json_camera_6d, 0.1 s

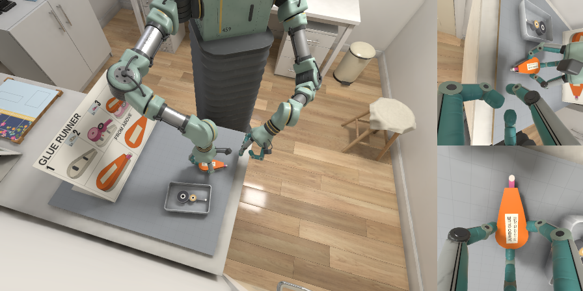R -56 75 896, -2 49 87, -54 73 -43, 52, tips 0 -32 145, 31 20 146, -29 17 145. L 96 32 869, -63 60 50, -65 -5 -76, 9, tips 0 0 147, 16 -9 108, -16 -9 108. Base. Camera 859, 3 -48 -87
{"right": {"position": [-0.056, 0.075, 0.896], "rotation": [0.842, 0.479, -0.247, -0.538, 0.728, -0.425], "gripper": 0.052, "thumb": [0.000, -0.032, 0.145], "index": [0.031, 0.020, 0.146], "middle": [-0.029, 0.017, 0.145]}, "left": {"position": [0.096, 0.032, 0.869], "rotation": [0.430, 0.798, -0.423, -0.650, -0.051, -0.758], "gripper": 0.009, "thumb": [0.000, 0.000, 0.147], "index": [0.016, -0.009, 0.108], "middle": [-0.016, -0.009, 0.108]}, "base": [0.000, 0.000, 0.000]}

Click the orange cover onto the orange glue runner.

{"right": {"position": [-0.056, 0.068, 0.884], "rotation": [0.841, 0.481, -0.248, -0.541, 0.726, -0.425], "gripper": 0.037, "thumb": [0.000, -0.002, 0.132], "index": [-0.006, -0.003, 0.125], "middle": [0.007, -0.004, 0.125]}, "left": {"position": [0.096, 0.031, 0.869], "rotation": [0.430, 0.797, -0.424, -0.651, -0.052, -0.757], "gripper": 0.009, "thumb": [0.000, -0.001, 0.147], "index": [0.016, -0.009, 0.109], "middle": [-0.016, -0.009, 0.108]}, "base": [0.000, 0.000, 0.000]}
